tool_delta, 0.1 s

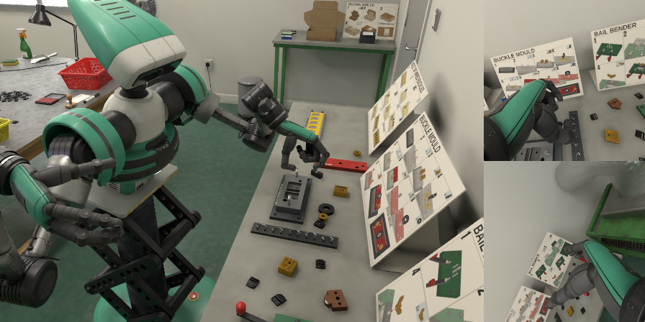R -193 325 456, 93 14 33, 27 31 -91, 96, tips 15 -12 123, 21 106 124, 4 106 125, -13 107 122, -28 104 102. L 156 512 807, 8 90 -43, -99 10 3, 26, tips 16 -17 107, 17 -73 108, 6 -44 75, -10 -40 67, -21 -39 59. Base. Camera 731, 0 51 86, 100 1 0

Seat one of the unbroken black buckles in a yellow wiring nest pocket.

R500500500 L505494547501472505495t500495500i500502500m500500500r500500500l499500501
